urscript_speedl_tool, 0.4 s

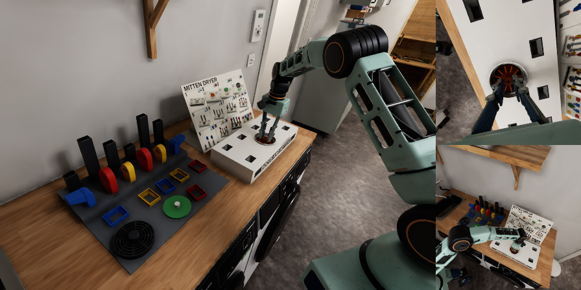R 256 510 809, -1 100 1, -79 -2 62, 23. Base. Camera 604, 5 58 81, 100 -9 0

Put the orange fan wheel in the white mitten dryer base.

speedl(in_tool([0.002, -0.001, 0.011, 0.00, 0.00, 0.00]), a=5)
rq_move(255)
set_base([0.000, 0.000, 0.000])
